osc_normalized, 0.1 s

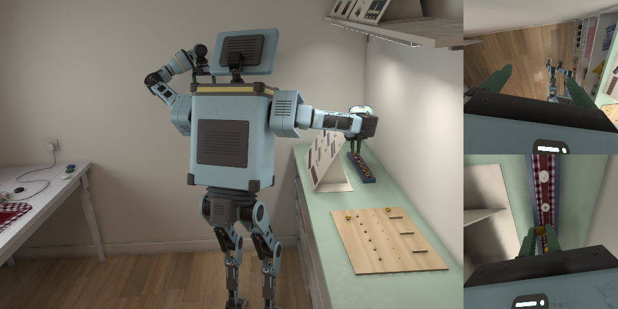R 467 -484 876, -1 0 -100, 48 -88 0, 21. L 380 338 1248, 0 0 -100, 0 -100 0, 110. Base. Camera -1460 -686 1670, 83 41 -37, 40 -91 -10

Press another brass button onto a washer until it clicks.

[0.000, 0.000, 0.000, 0.000, 0.000, 0.000, 1.00, 0.000, 0.000, 0.000, 0.000, 0.000, 0.000, -1.00, -0.001, -0.001, -0.001]
